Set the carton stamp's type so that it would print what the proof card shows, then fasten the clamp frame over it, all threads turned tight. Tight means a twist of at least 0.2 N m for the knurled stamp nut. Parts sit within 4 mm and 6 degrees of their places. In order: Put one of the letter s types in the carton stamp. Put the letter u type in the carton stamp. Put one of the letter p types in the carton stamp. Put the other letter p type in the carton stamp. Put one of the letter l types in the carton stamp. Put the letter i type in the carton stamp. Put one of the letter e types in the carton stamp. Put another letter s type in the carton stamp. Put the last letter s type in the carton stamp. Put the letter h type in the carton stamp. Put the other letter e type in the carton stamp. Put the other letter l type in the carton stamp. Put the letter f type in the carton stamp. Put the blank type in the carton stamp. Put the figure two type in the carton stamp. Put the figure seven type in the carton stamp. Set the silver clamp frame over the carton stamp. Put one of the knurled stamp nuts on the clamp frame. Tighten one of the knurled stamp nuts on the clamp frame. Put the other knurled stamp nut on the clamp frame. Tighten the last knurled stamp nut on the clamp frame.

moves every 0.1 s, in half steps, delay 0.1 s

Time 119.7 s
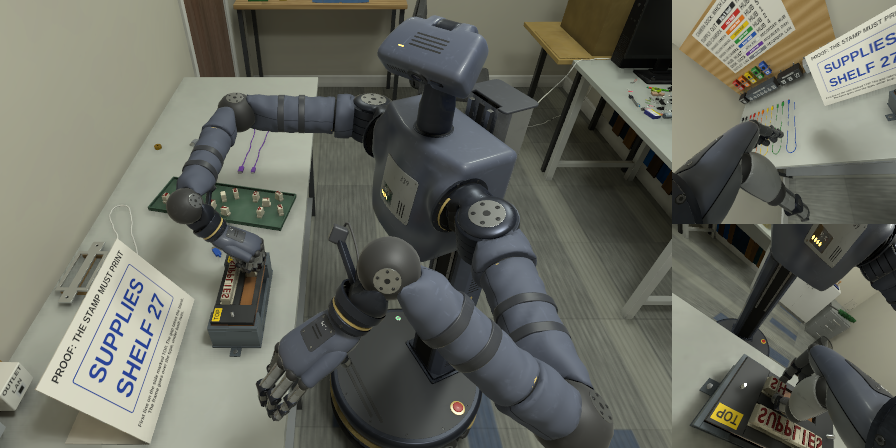C542 R449690428500600500600500495006t515531624i515561625m506544563r490542556l478541551e439629501 L488642332500600500592500539096t515512623i521394624m504394625r488393622l472396602e571638315

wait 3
Rt501507498i501493498
Rt500499500i500499500
Rt500499500i500501500
Rt500498500i500503500
Rt500497500i500503500
hold
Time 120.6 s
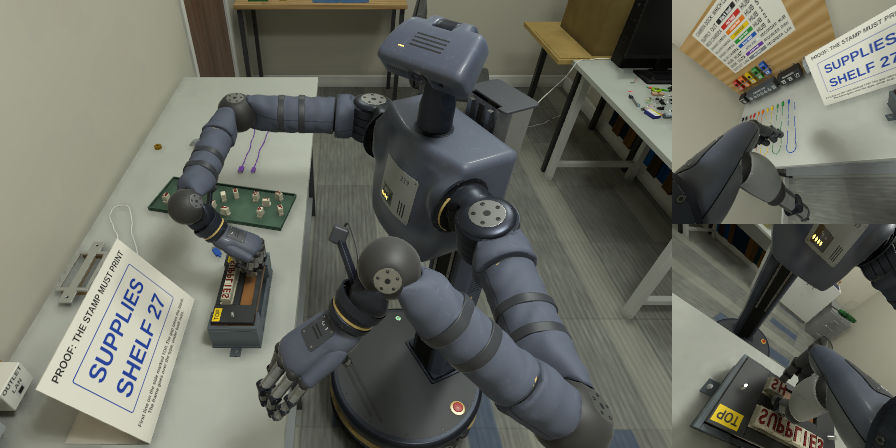C542 R449691428500600500600500495010t515528624i515563625m506544563r490542556l478541551e439630501 L488642332500600500592500539096t515512623i521394624m504394625r488393622l472396602e571638315

Rt500499500i499503500m500500502r500499502l500499501
Rm500499507r500499506l501497503
R500496500i500502500m500500505r500499505l501498505
R500492500m500500503
R500480500m500500502r500500502l500500502
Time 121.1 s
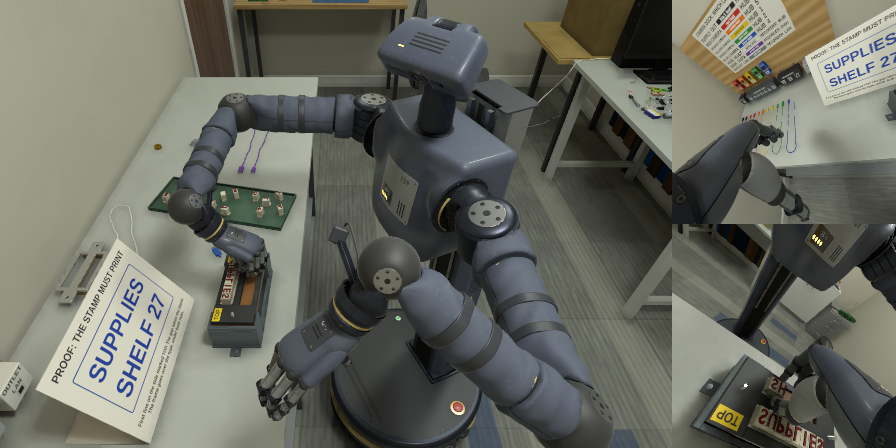C542 R449690428500600500600500495014t515527624i515567626m506543568r490541561l479539555e439630501 L488642332500600500592500539096t515512623i521394624m504394625r488393622l472396602e571638315

R500466502500502500500m500500502r500500502l500500502e503474506
R494456523500508500500m500500502r500500502
R484456560500520500500m500500502r500500502l501500502
R473466595500530500500m500500502r500500502
R467484618500536500500m500500502r500500502l500500502e526496628
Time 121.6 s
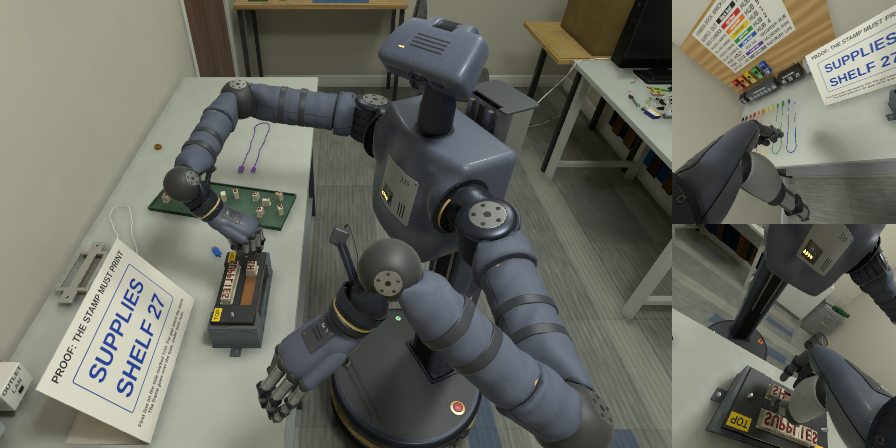C542 R447681436499600500599501485014t515527624i515567626m506543571r490541564l479539558e440625508 L488642332500600500592500539096t515512623i521394624m504394625r488393622l472396602e571638315

R467498624500538500500m500500502e538498631 L498498504
R467500624500540500500m500500502e550504628
R467500622500542500500e560512621 L502502498
R465500624500544498500m500501502e567516610
R466500626502544498500m500501501e571512598
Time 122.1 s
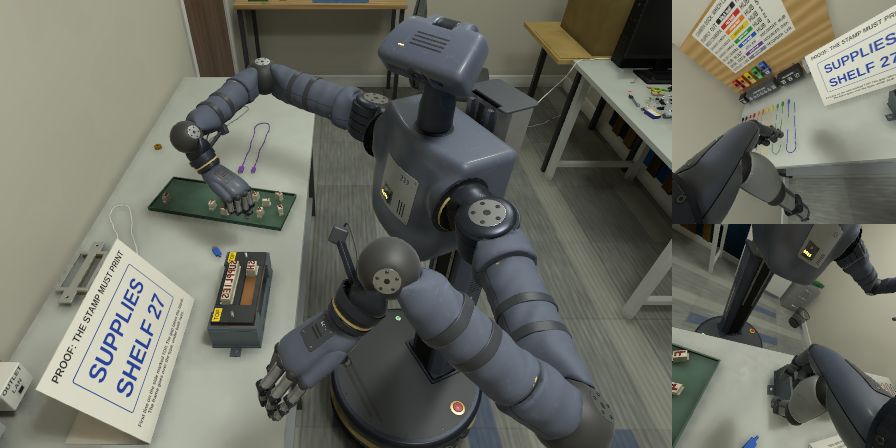C542 R438680469499600499587500450014t515527624i515567626m506543573r490541566l478539559e451625543 L488642332500600500592500539096t515512623i521394624m504394625r488393622l472396602e571638315

R466500626502544500500
R467500624500544500500
R467502624500544500500 L500500500
R467514622502542500500
R467530618502540500500
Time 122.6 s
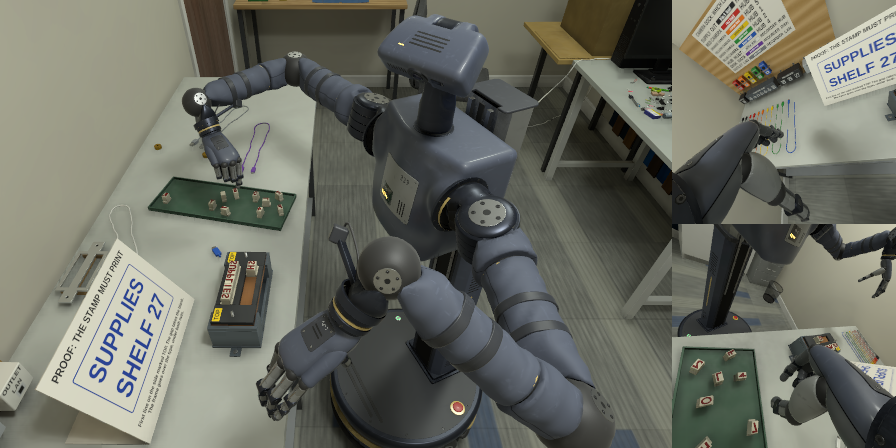C542 R429680502499600499559500419014t515527624i515567626m506544574r490541566l478539559e472630566 L488642333500600500592500539096t515512623i521394624m504394625r488393622l472396602e572638315

R472550603502536500500
R477568578500530500500
R486574547500522500500
R494564521502514500500
R498540504
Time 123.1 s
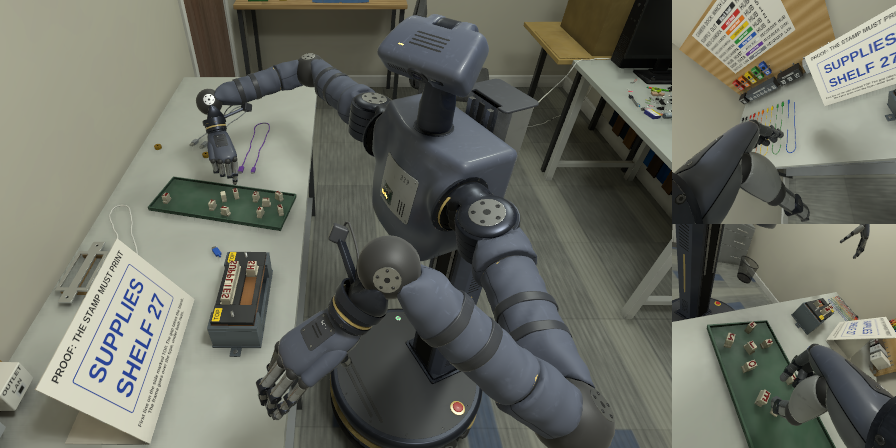C542 R423696524500600499535499406014t515527624i515567626m506544574r490541566l478539559e482634573 L487642333500600500592500539096t515512623i521394624m504394625r488393622l472396602e571638315

R500518500500502502500
hold
hold
R500498498
hold
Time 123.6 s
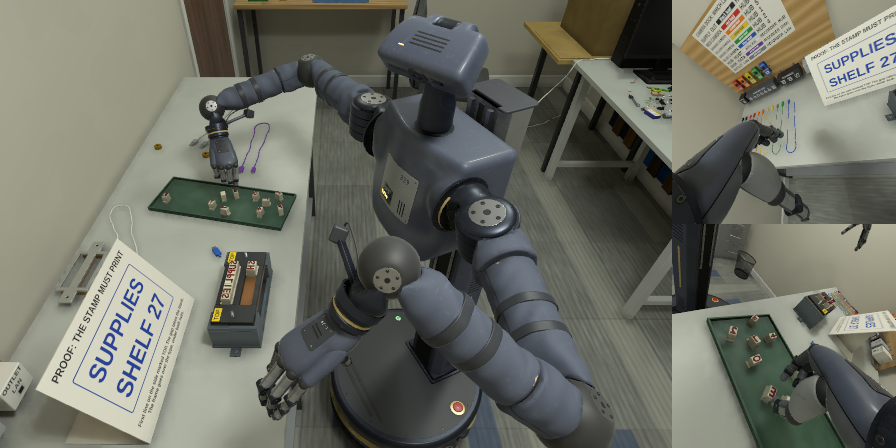C542 R423699524500600500533500406014t515527624i515567626m506544574r490541566l478539559e482635573 L488642333500600500592500539096t515512623i521394624m504394625r488393622l472396602e571638315

hold
hold
R500518500
R498536500500498500500
R500540500
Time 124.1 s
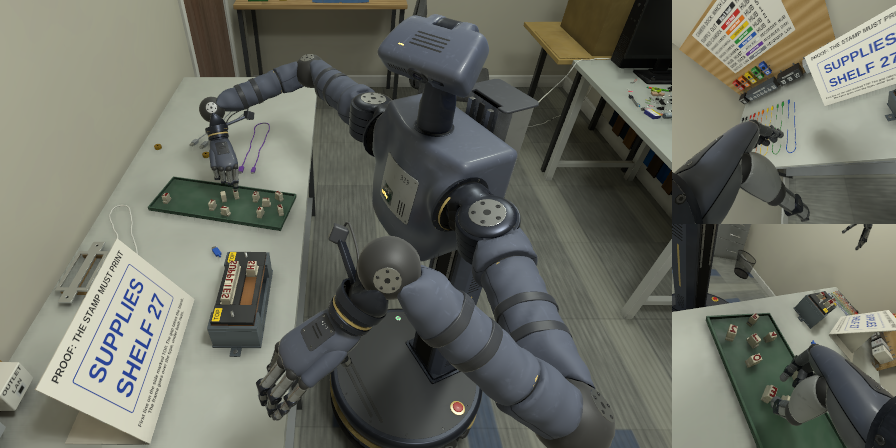C542 R423702524500600500533500406014t515527624i515567626m506544574r490541566l478539559e482635573 L488642333500600500592500539096t515512623i521394624m504394625r488393622l472396602e571638315

R500530500
R500516500
hold
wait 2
R500500500t500504500i500494500
hold
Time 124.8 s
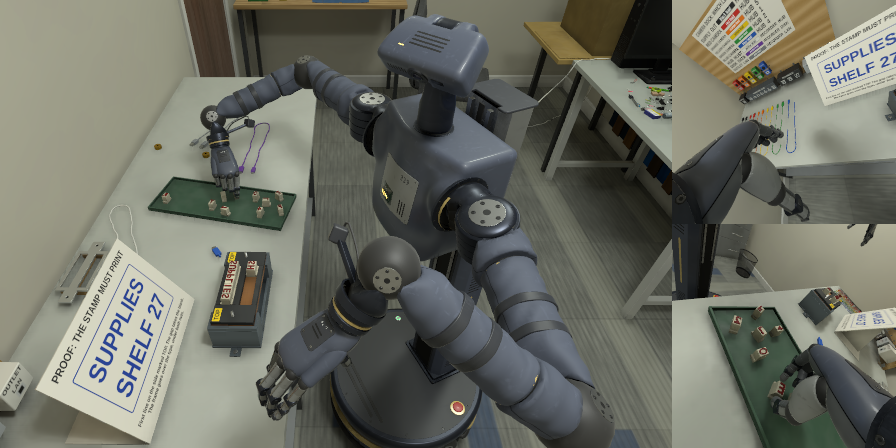C542 R423707523500600500534500406014t515527624i515567626m506544574r490541566l478539559e480635572 L487642333500600500592500539096t515512623i521394624m504394625r488393622l472396602e571638315

Rt500504500i500494500
Rt500504500i500494500
Rt501504499i501494498
Rt501509497i502489496m500500497r500500498l501501498
Rt502514495i503486494r500500497
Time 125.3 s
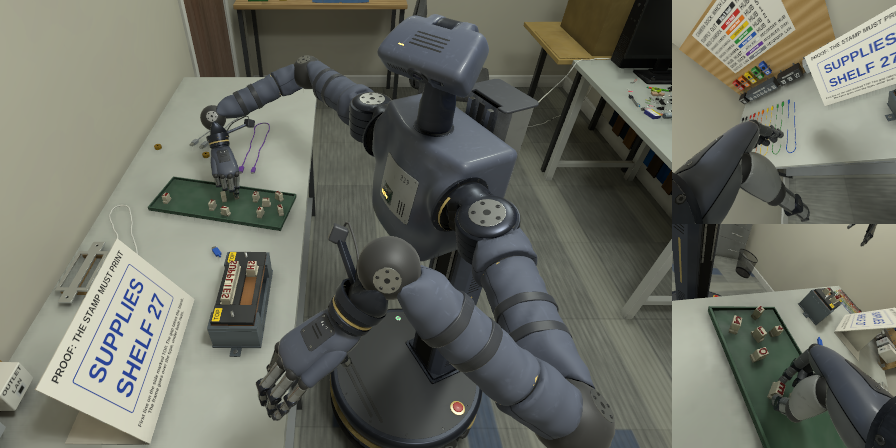C542 R423707523500600500534500406008t515530625i515561626m506544574r490541566l478539559e480635572 L488642333500600500592500539096t515512623i521394624m504394625r488393622l472396602e571638315

Rm500500497r500500497l501501497
R500486500t502515496i502487496m500500497r500500497
R500464500t501514496m500500497r500500497l500500498
R501436494500508500500m500500497r500500497l500500498
R505410485500524500500
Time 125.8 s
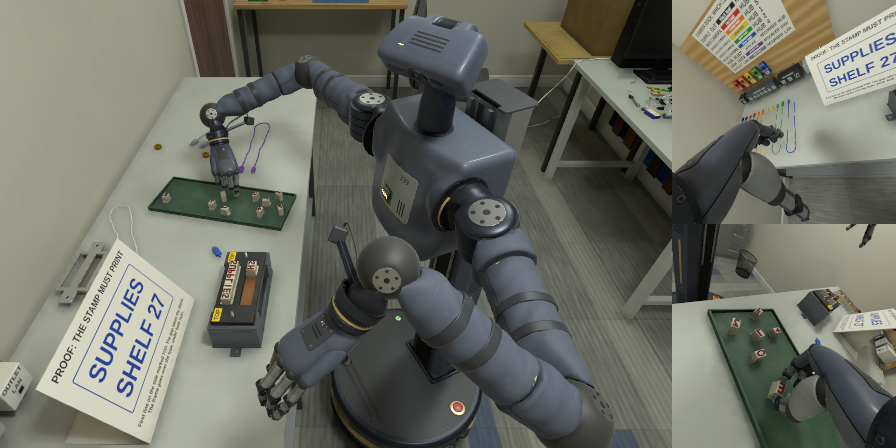C542 R423704523500600500534500406007t515531624i516561626m507544569r490541561l479540556e481635572 L487642333500600500592500539096t515512623i521394624m504394625r488393622l472396602e571638315

R513404463500540498500m500500497r500501497l500501498
R520414430500552498500
R525436403500558500500t502514496m500500497r500501497l500501498
R528462391500560500500
R528482391500562498500m500501498r500501498l500501498
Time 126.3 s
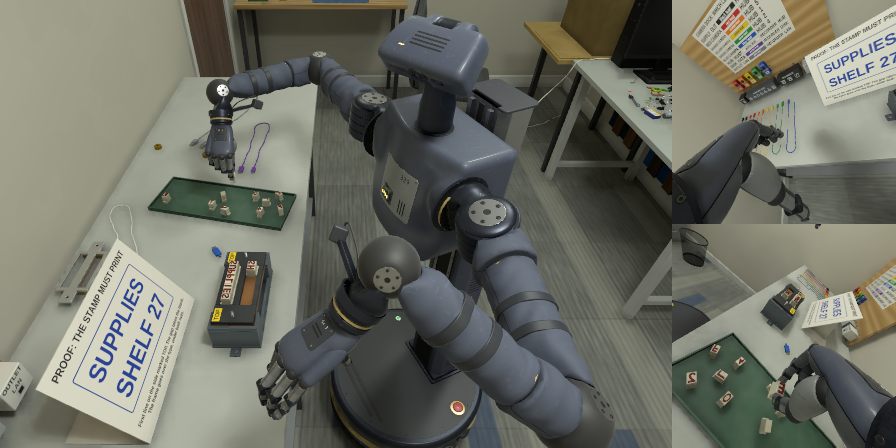C542 R426682510500600501497501400007t515531624i516560626m507544565r490542558l478541553e489634576 L488642333500600500592500539096t515512623i521394624m504394625r488393622l472396602e571638315

R528492395498560498500
R529498399498558500500
R527500403498556500500
R525500403498556500500e430482460 Le500500498
R525500403500556500500e410474440
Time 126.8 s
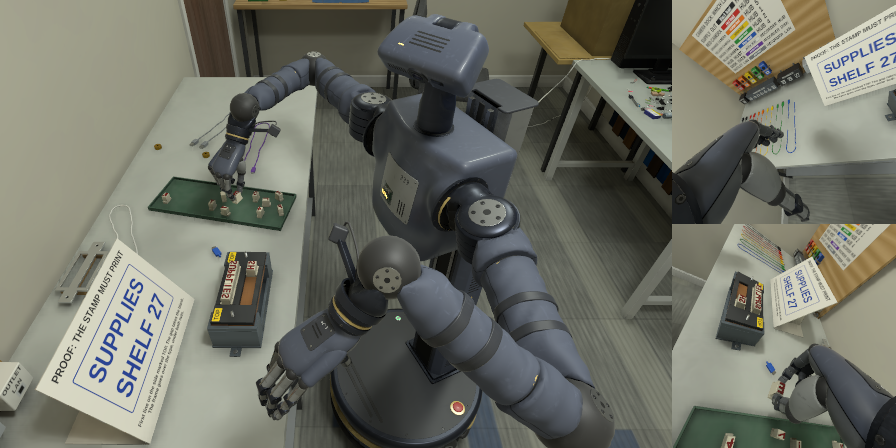C542 R434680482500600501446501416007t515531624i516561626m507545563r490542556l478542551e483634573 L488642333500600500592500539096t515512623i521394624m504394625r488393622l472396602e571638315

R523500401500556500500e394464420
R524502397500560500500
R526498391498562500500
R529498385498562500500
R531500381500562500500e408472294
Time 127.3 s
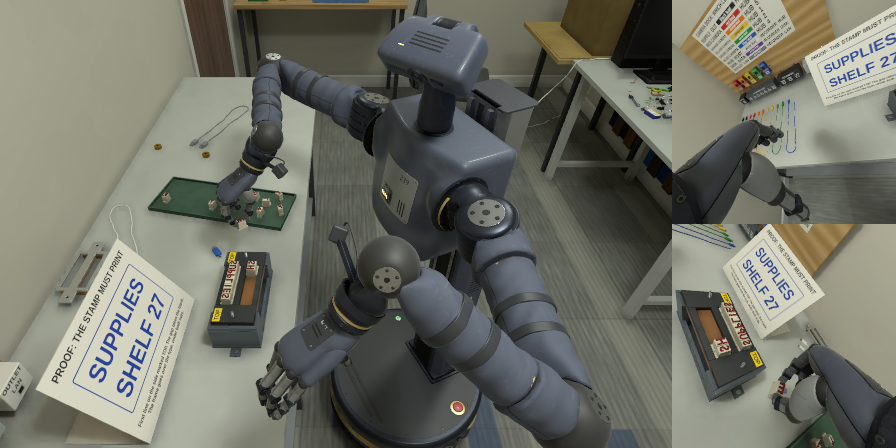C542 R440680455500600501411500454007t515531624i516561626m507545563r490542556l478542551e454625547 L487642333500600500592500539096t515512623i521394624m504394625r488393622l472396602e571638315

R531502383500556500500e439478297
R530502393500548500500e469488320
R523508422500534500500
R516516452500520500500
R506512477t503513496m500500499
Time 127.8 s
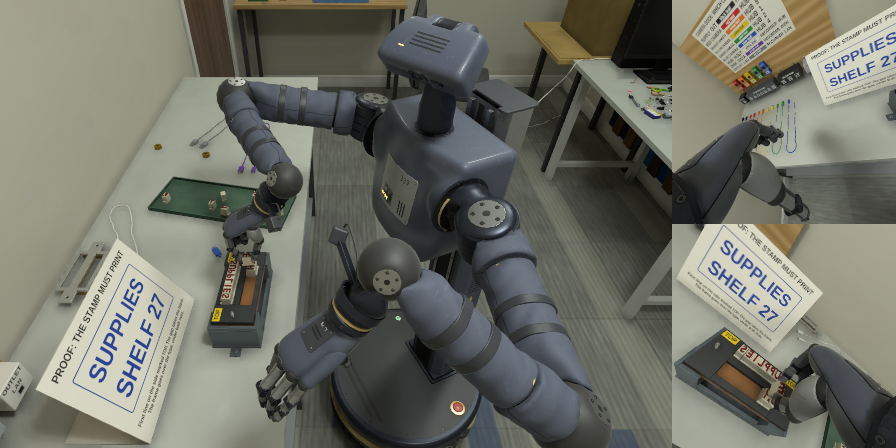C542 R448681427500600501400500499007t515531624i516561626m507545563r490542556l478542551e440621501 L488642332500600500592500539096t515512623i521394624m504394625r488393622l472396602e571638315

R501504494498502500500
R500500500
hold
hold
R502504500502504504500e503490486
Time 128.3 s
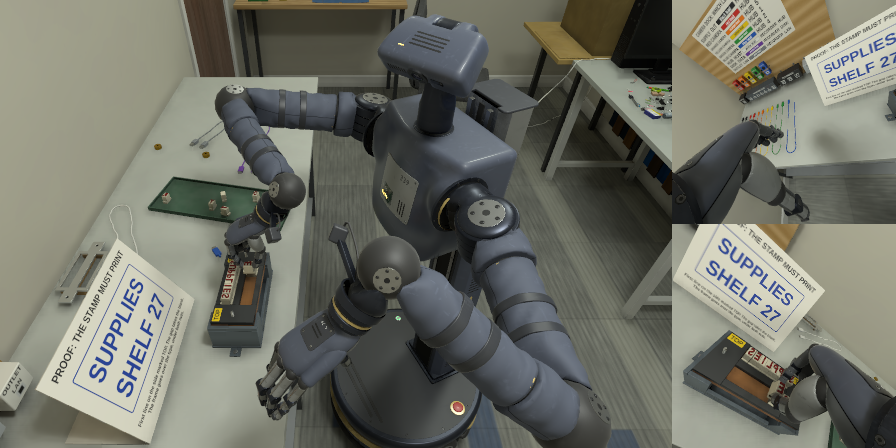C542 R449682424500600500400500503007t516531624i516561626m507545562r490542556l478542551e440622496 L487642333500600500592500539096t515512623i521394624m504394625r488393622l472396602e571638315

R502508502503508508500e504486478
R500514500503506506500e502486484
R500520500e503494488
R500522502e500502496
R500520504e498508500
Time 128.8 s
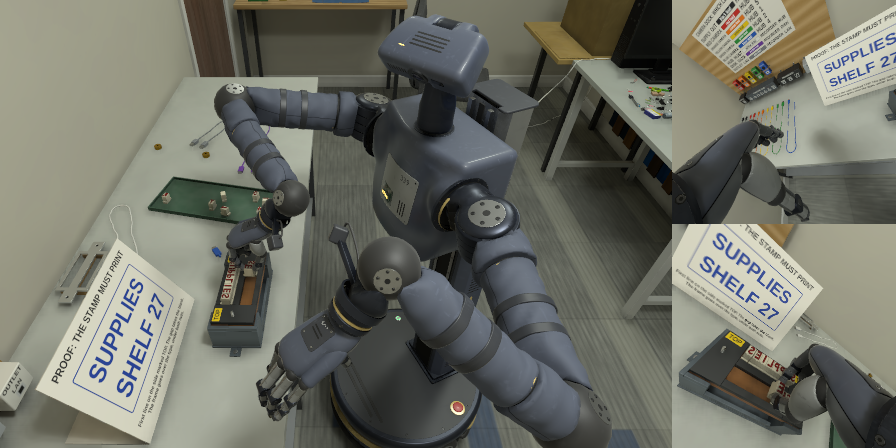C542 R449685424496600502400496507007t516531624i516561626m507545562r490542556l478542551e441620492 L488642332500600500592500539096t515512623i521394624m504394625r488393622l472396602e571638315

R500518502
R500514502
R500510502
R500508504
R500504502
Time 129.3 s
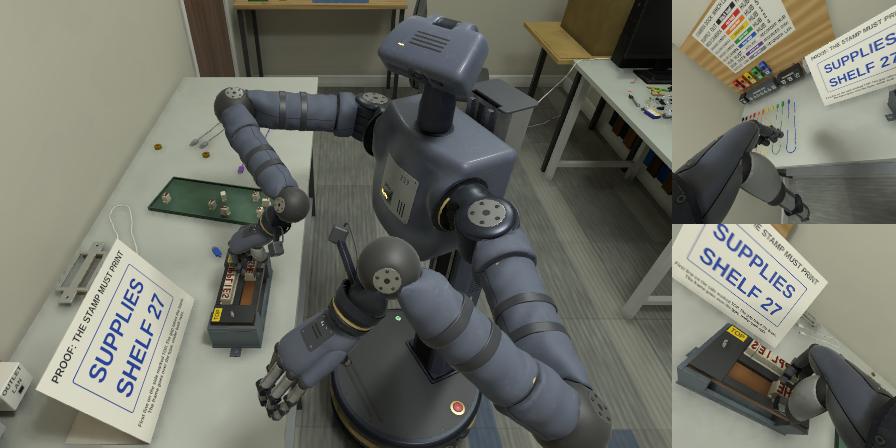C542 R449689425496600502400496507007t516531624i516561626m507545562r490542556l478542551e440622492 L487642332500600500592500539096t515512623i521394624m504394625r488393622l472396602e571638315

hold
hold
Rt501507499i501492498
Rt501500500i500499500
Rt500499500i500501500
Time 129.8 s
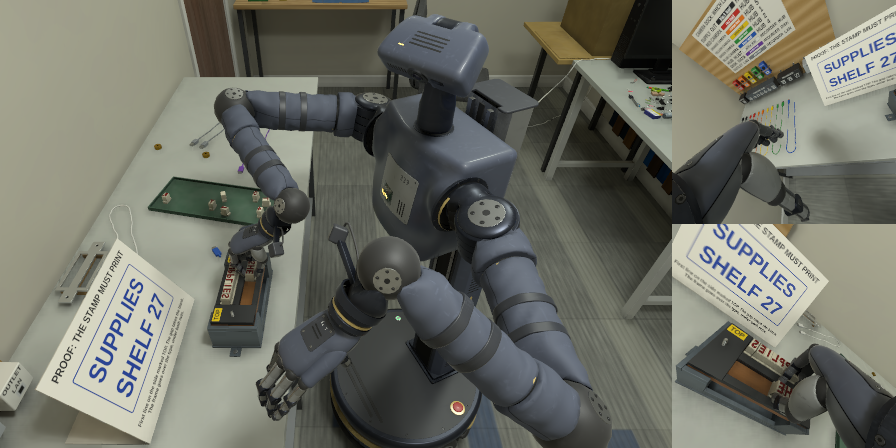C542 R449690425497600502400496507007t516531624i516561626m507545562r490542556l478542551e440622492 L487642333500600500592500539096t515512623i521394624m504394625r488393622l472396602e571638315

Rt500497500i500502500
Rt500497500i500503500
hold
Rt500500499i500504500m500500502r500499502l500499501
Rt499500500i499502499m500499506r500497503
Rr500499506l501498505
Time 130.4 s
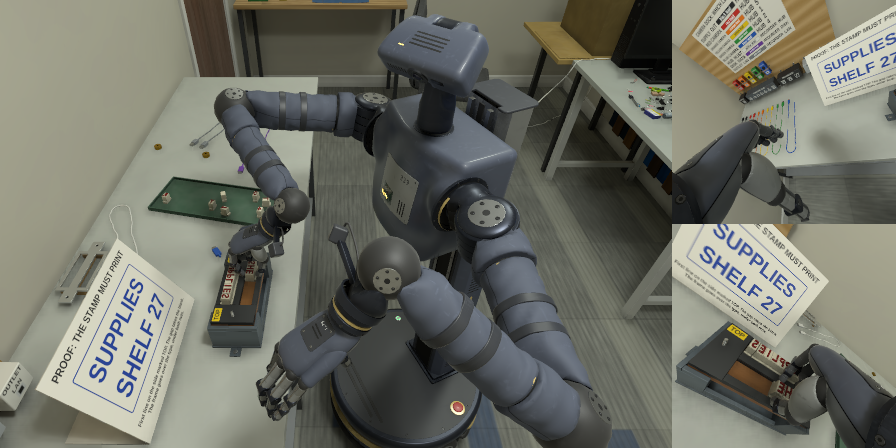C542 R449690425497600502400496507013t516527624i516566626m507545563r490542556l478542551e440622492 L487642333500600500592500539096t515512623i521394624m504394625r488393622l472396602e571638315

Rm500500506r500499504l501499503
R500498500m499501504l501499506
R500492500r500501504
R500480502500498500500m500500502l500499504
R500464502500494500500m500500502r500500503
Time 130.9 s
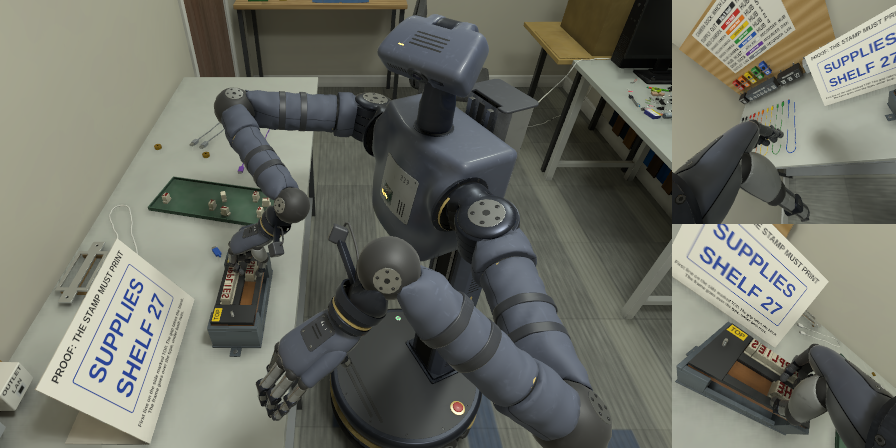C542 R449689425497600502400497507014t515527624i515567625m506545571r490540563l479539558e440622492 L487642333500600500592500539096t515512623i521394624m504394625r488393622l472396602e571638315

R494456519500478500500
R484458546500456500500m500500502r500499501e507470600
R476472567500442500500e514482645
R475486575500436500500m500499501e527502660
R477496574500436500500e542518665
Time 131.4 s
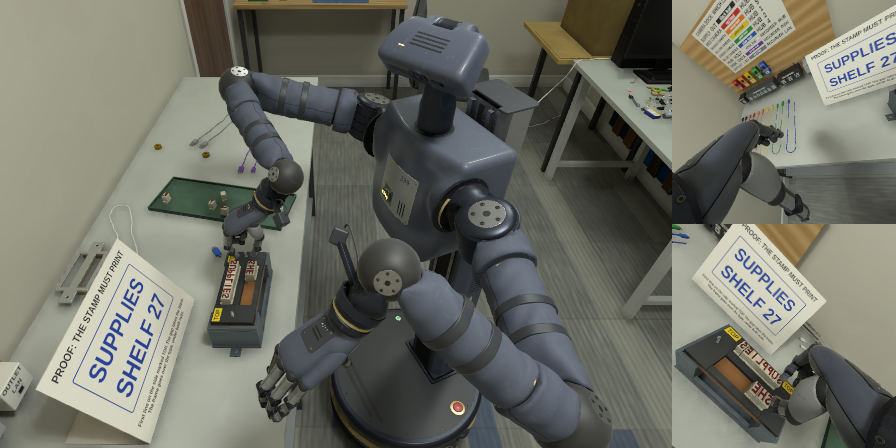C542 R446680433496600501402497478014t515527624i515567625m506544574r490540566l478539560e442616512 L488642332500600500592500539096t515512623i521394624m504394625r488393622l472396602e571638315

R478498570500436502500e557526655
R482500566500436502500e569526640
R484500566502436500500 Le504494500
R484500566500436500500
R486498564500438500500
